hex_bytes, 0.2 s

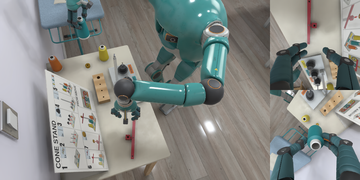R -233 645 717, -1 100 0, -40 0 -92, 37, tips 0 -27 145, 12 26 146, -12 27 146. L -23 832 342, 1 100 0, -100 1 2, 42, tips 0 30 145, 12 -29 147, -12 -29 147. Base. Camera 964, 2 87 49, 100 -2 0

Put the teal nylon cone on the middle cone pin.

A5D7E57FC8047F77D9D28800800800800800800800800800800800800800800800ABD800800800800800800800800800800800800
